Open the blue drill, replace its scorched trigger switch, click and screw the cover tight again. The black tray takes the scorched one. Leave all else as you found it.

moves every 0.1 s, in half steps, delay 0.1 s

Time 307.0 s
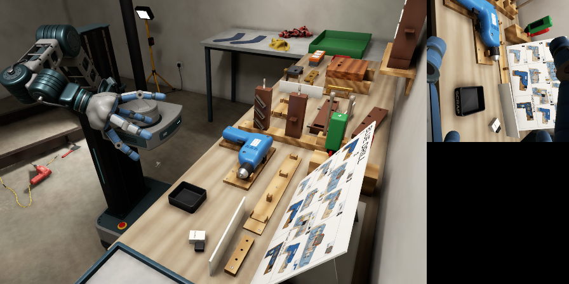C533 R456603424587550504520472406160t500407658i593500658m500593658r407500658e386555477

hold
R500496500
R500482500e500482500
R500466500e500464500
R500452500e500454500
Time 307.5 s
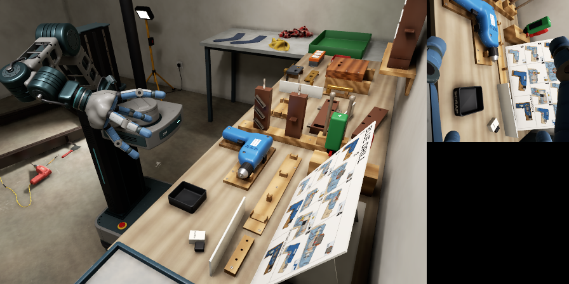C533 R456599424587550504520472406160t500407658i593500658m500593658r407500658e386552477

R500444500e500454500
R500446500e500454500
R500454500e500454500
R500456500e500454500
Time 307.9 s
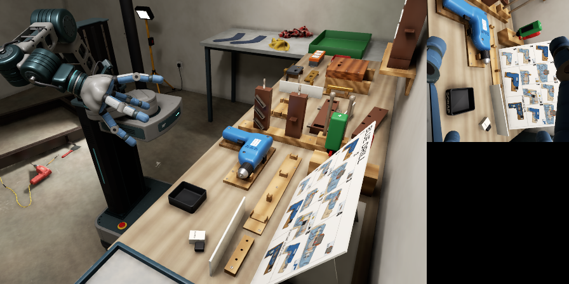C533 R455588424587550504520472406160t500407658i593500658m500593658r407500658e386542477

R500456500e500454500
R500464500e500456500
R500478500e500466500
hold
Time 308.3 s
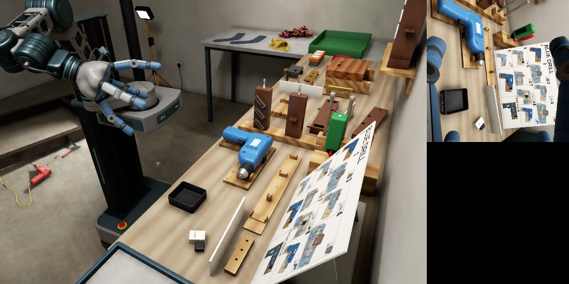C533 R455581424587550504520472406160t500407658i593500658m500593658r407500658e386533477

hold
hold
hold
hold
B500500498
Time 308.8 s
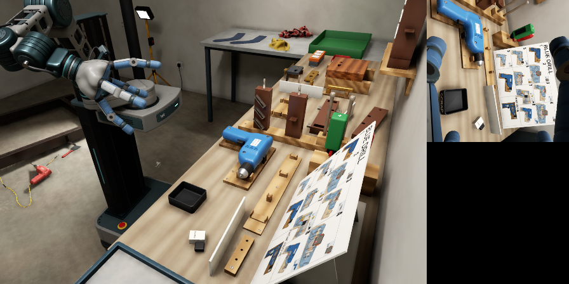C533 R455581424587550504520472406160t500407658i593500658m500593658r407500658e386533477

B500500493
B500500485
B500500477
B500500470
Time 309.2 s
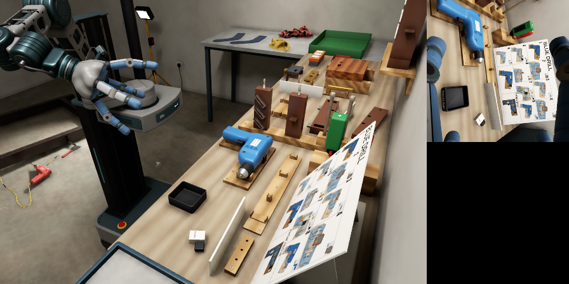C533 R451580422587550500516472405160t500407658i593500658m500593658r407500658e383533478

B500500463
R498500500 B500500456
B500500450
B500500444
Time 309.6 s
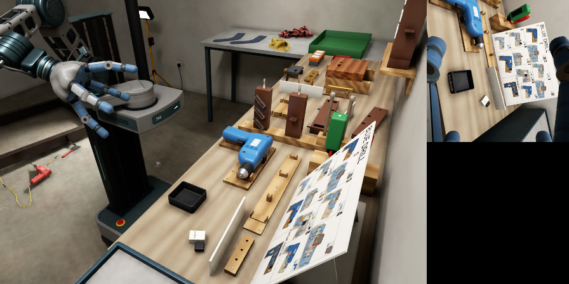C533 R436581418586550489504472404160t500407658i593500658m500593658r407500658e376533482

B500500439
B500500434
B500500430
B500500426
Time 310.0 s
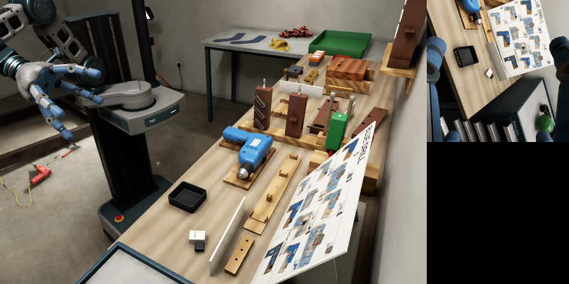C533 R415581415583550475488472405160t500407658i593500658m500593658r407500658e368533487

B500500423
B500500420
B500500418
R498500500 B500500417
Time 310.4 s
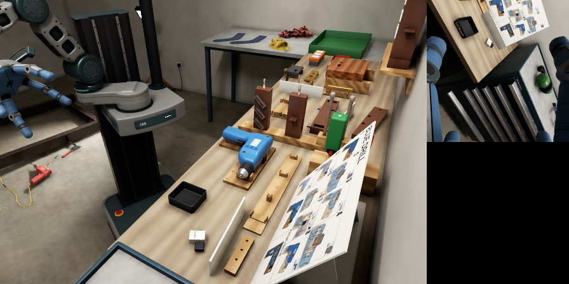C533 R382581418573550453463472412160t500407658i593500658m500593658r407500658e356533501

B500500417
R500500500 B500500417
B500500418
B500500420
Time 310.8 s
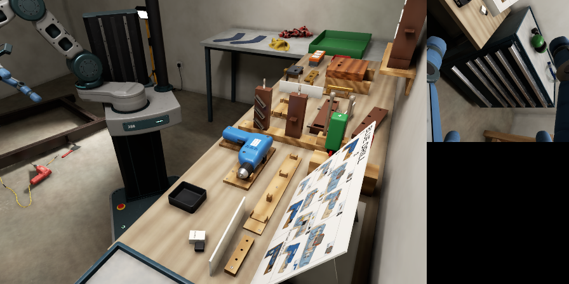C533 R357581427561550438444472422160t500407658i593500658m500593658r407500658e350533512

B500500423
B500500426
B500500429
B500500434
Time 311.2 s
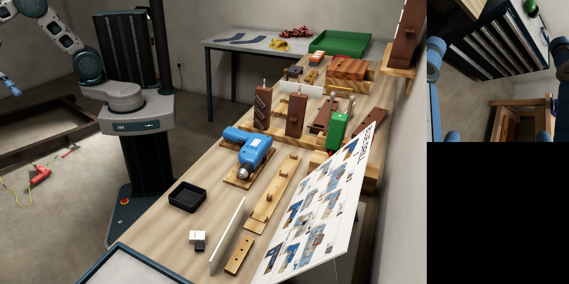C533 R330581445543550425426472439160t500407658i593500658m500593658r407500658e345533531

B500500439
B500500445
B500500451
R502500498 B500500458
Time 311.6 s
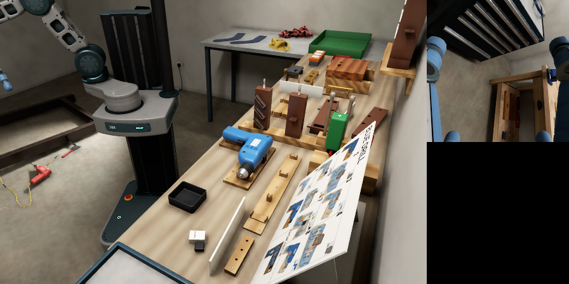C533 R316581460530550418416472453160t500407658i593500658m500593658r407500658e345533542

B500500464
B500500471
B500500478
B500500486
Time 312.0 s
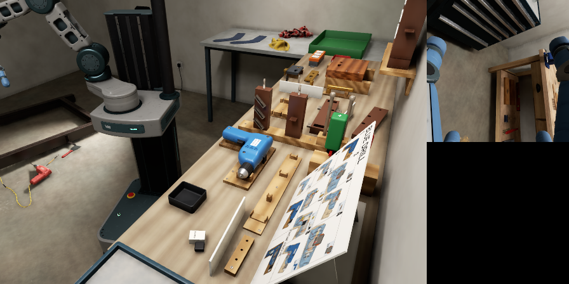C533 R309581469522550416412472461160t500407658i593500658m500593658r407500658e346533548

R502500498 B500500493
B501500501
B504500510
B507500520
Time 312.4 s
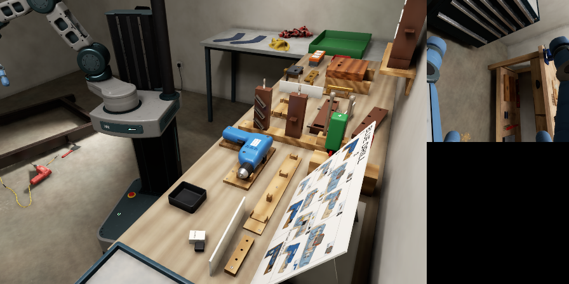C533 R309581468521549416412472461160t500407658i593500658m500593658r407500658e346533547

B510500529
R500500498 B514501537
B517501545
R500500496 B520501551
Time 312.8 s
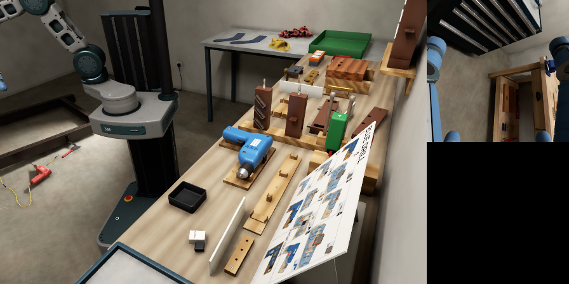C533 R316581452531549419417472452160t500407658i593500658m500593658r407500658e344533535

B522501557
B524501563
R502500498 B526502568
R502500498 B529502573
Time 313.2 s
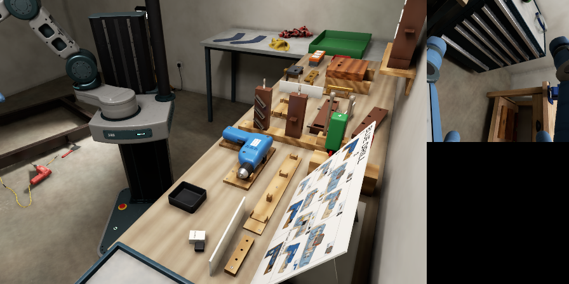C533 R330581429543550425426472439160t500407658i593500658m500593658r407500658e344533518

B530502576
B530502578
B531502580
B532503581
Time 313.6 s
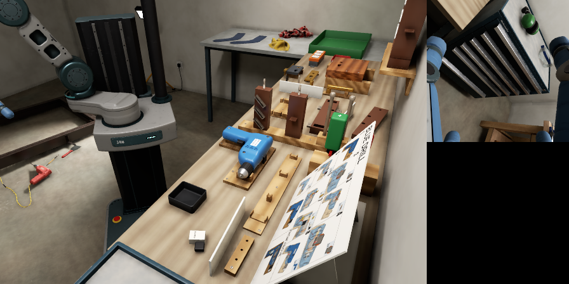C533 R360581396562549439445472421160t500407658i593500658m500593658r407500658e351533483

B531503581
B530503578
B530502574
B529502572
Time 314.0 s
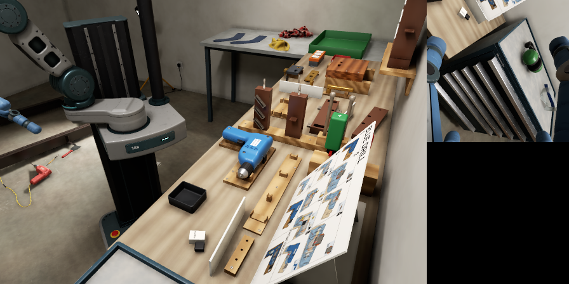C533 R394581375575550456466472410160t500407658i593500658m500593658r407500658e364533457

B527502570
B525502565
B523502558
B521502551
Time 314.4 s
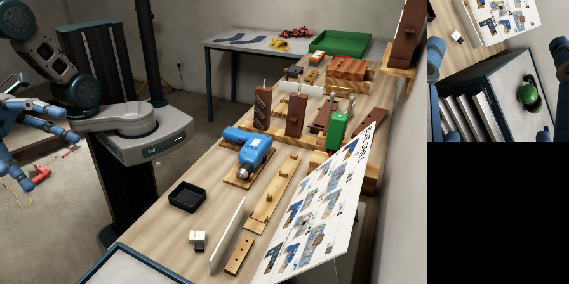C533 R426581364582550472485472405160t500407658i593500658m500593658r407500658e380533438

B518501545
B514501537
B511501530
B508501523
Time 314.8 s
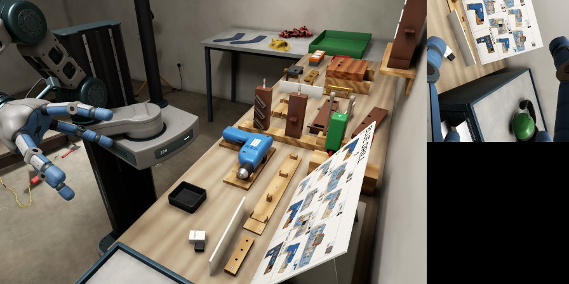C533 R445581360585550482496472404160t500407658i593500658m500593658r407500658e391533429

R498500500 B505501514
hold
R496498500
hold
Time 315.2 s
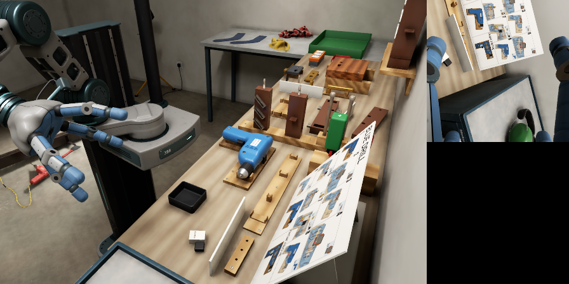C533 R448580360585550484498472404160t500407658i593500658m500593658r407500658e393533427

hold
R506500502500500504500 B500500500
R525502514492502525500
R552504528484504549500
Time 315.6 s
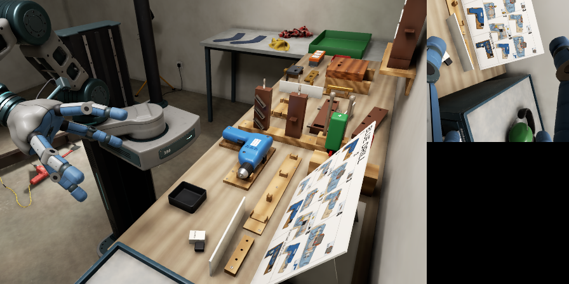C533 R450581360582555482500470405160t500407658i593500658m500593658r407500658e395531430

R577504542479504563500
R587508549479504569500
R587508549481500563500
R585508548484498553500
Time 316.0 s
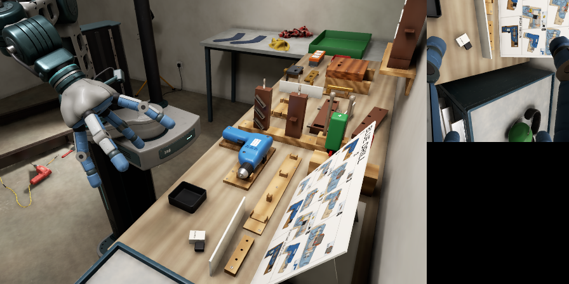C533 R466584369550582472515460410160t500407658i593500658m500593658r407500658e405525450

R586510551485496545500
R598512555487492539500
R610514562491486533500
R616518565494484526500e568494427
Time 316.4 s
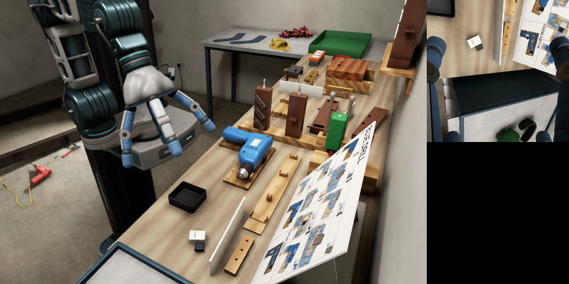C533 R485586380528590467532459415160t500407658i593500658m500593658r407500658e408526442

R615520567495482516500
R613518569497478508500
R616518565500476502500
R616518563502476500500
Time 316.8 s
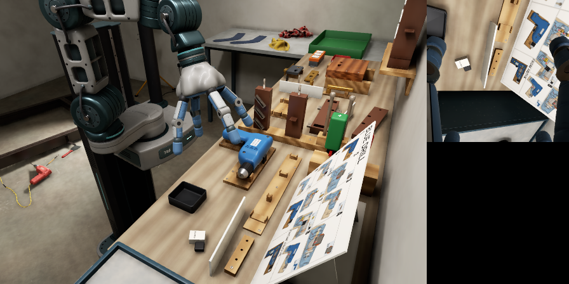C533 R506589392525591468546460421160t500407658i593500658m500593658r407500658e421525434

R612518564504476498500
R612518562504476496500
R610518560502478496500
R610516560502478496500
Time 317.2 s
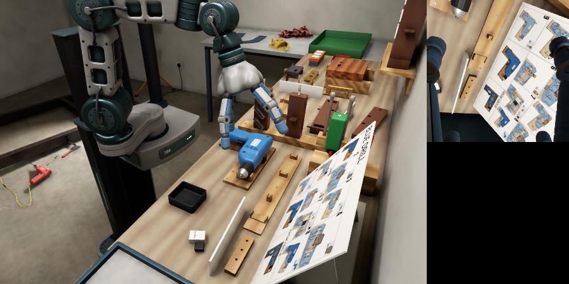C533 R533594407531592476559461430160t500407658i593500658m500593658r407500658e443526430

R608516560504476496500
R604516558504476496500
R598514553502478496500
R592514551502480496500e574522507
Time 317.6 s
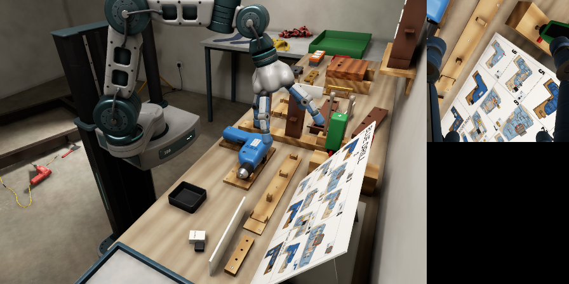C533 R555597419536592483570462439160t500407658i593500658m500593658r407500658e461529431

R581512544502482496500e564526509
R568510535502486496500e554518506
R548506526502490496500e538510503
R525504512e516506501
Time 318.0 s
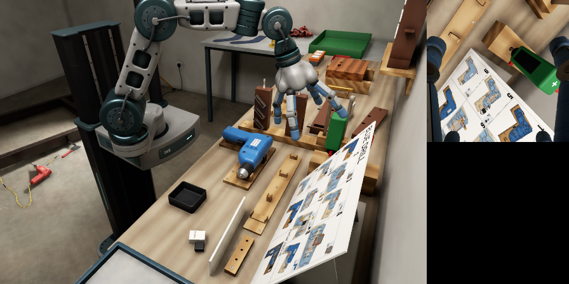C533 R569600427538592489575462446160t500407658i593500658m500593658r407500658e473533432

hold
hold
hold
R494524502504498496500
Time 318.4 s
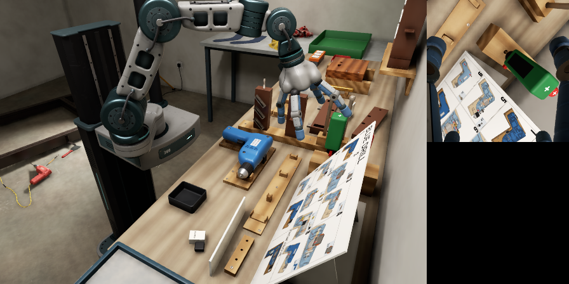C533 R570600428539591489575461446160t500407658i593500658m500593658r407500658e473534432

R484548501507496490500
R478568502509494489500
R480578505511494489500
R483588509511492489500
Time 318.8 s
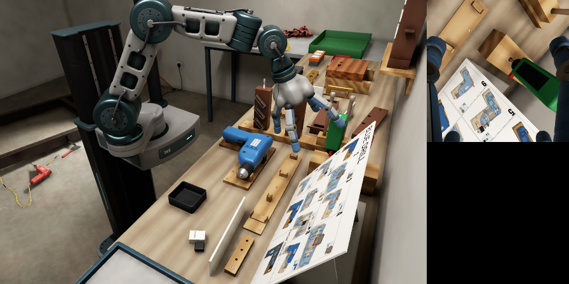C533 R567612429546589495574459447160t500407658i593500658m500593658r407500658e468534431

R487594509509492489500
R493594510507492490500
R499590508507492492500
R504580504506492494500e525534492
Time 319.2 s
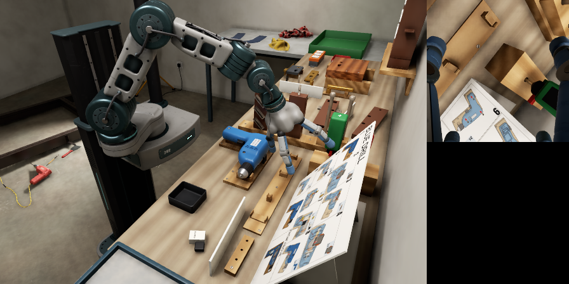C533 R566631431552586503574457449160t500407658i593500658m500593658r407500658e471538429

R504564502
R504536502502498498500
hold
R500502500
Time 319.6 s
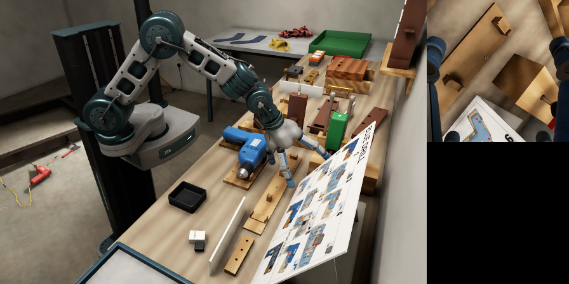C533 R567640431553585505575457450160t500407658i593500658m500593658r407500658e474542429

R500498502
R504500506
R507498511502498500500
R509498515
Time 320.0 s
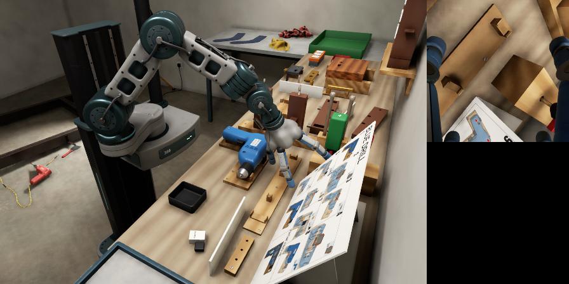C533 R567640433553585506575457450160t500407658i593500658m500593658r407500658e475542429

R509498517502500500500
R509500519502500500500
R509500519
hold
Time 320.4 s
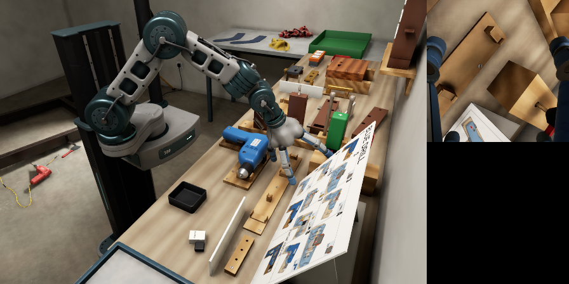C533 R569640435553585507575458449160t500407658i593500658m500594657r407500658e476543430

hold
hold
R495500490t500512500i488500500m500487500r512500500
R488494475498500502500
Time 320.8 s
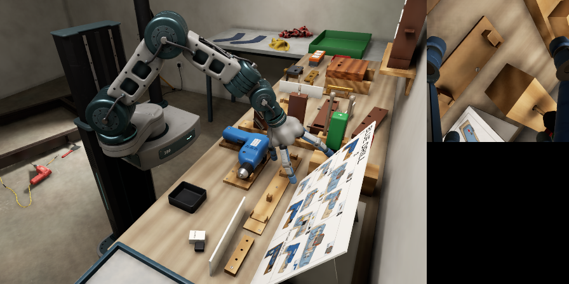C533 R569640436553585507575458449160t500410658i591500658m500592658r409500658e476543430

R480464466496500502500t500511500i489500500m500488500r511500500
R482430469496502504500t500510499i490500499m500489499r510500499
R488402473497504508500t500511500i489500500m500489500r511500500
R498390476497504512500t500511500i489500500m500488500r511500500
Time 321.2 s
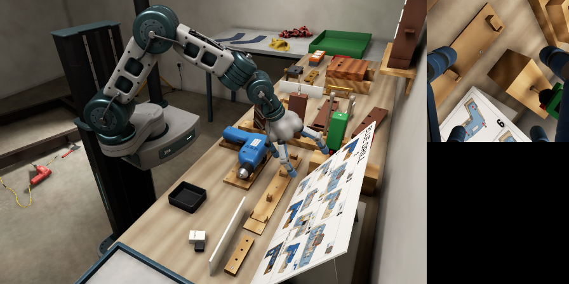C533 R566630430551586505575458449134t500424658i578500658m500577658r422500658e471539428

R511386481497504516500t500512500i489500500m500488500r511500500
R525386486497502518500t500511500i489500500m500488500r511500500
R546396495494500522500t500511500i489500500m500488500r511500500
R564412505494500526500t500512500i489500500m500488500r511500500
